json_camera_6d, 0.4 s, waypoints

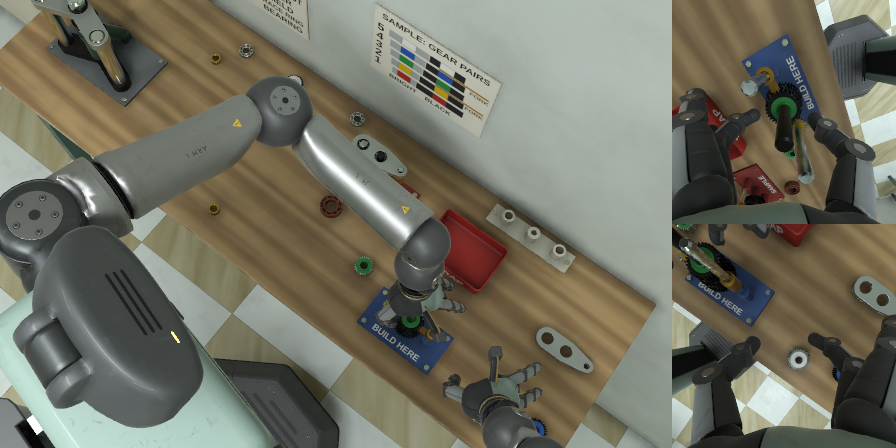R 248 274 1315, -1 -13 99, 100 -4 1, 55, tips 0 -37 145, 23 102 129, 0 36 146, -23 103 129. L 137 164 1361, 4 43 90, -93 34 -12, 55, tips 0 37 145, 23 -89 140, 0 -35 146, -23 -87 141. Base. Camera 1448, 0 -34 -94
{"right": {"position": [0.248, 0.274, 1.315], "rotation": [-0.035, -0.991, -0.128, 0.999, -0.036, 0.007], "gripper": 0.055, "thumb": [0.000, -0.037, 0.145], "index": [0.023, 0.102, 0.129], "middle": [0.000, 0.036, 0.146], "ring": [-0.023, 0.103, 0.129]}, "left": {"position": [0.137, 0.164, 1.361], "rotation": [0.355, 0.838, -0.415, -0.934, 0.336, -0.120], "gripper": 0.055, "thumb": [0.000, 0.037, 0.145], "index": [0.023, -0.089, 0.140], "middle": [0.000, -0.035, 0.146], "ring": [-0.023, -0.087, 0.141]}, "base": [0.000, 0.000, 0.000]}

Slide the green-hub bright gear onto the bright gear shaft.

{"right": {"position": [0.250, 0.190, 1.323], "rotation": [-0.087, -0.991, -0.100, 0.995, -0.091, 0.032], "gripper": 0.056, "thumb": [0.000, -0.038, 0.145], "index": [0.023, 0.101, 0.130], "middle": [0.000, 0.036, 0.146], "ring": [-0.023, 0.103, 0.129]}, "left": {"position": [0.086, 0.105, 1.351], "rotation": [0.510, 0.737, -0.443, -0.855, 0.489, -0.172], "gripper": 0.060, "thumb": [0.000, 0.040, 0.145], "index": [0.023, -0.101, 0.130], "middle": [0.000, -0.037, 0.146], "ring": [-0.023, -0.102, 0.130]}, "base": [0.000, 0.000, 0.000]}
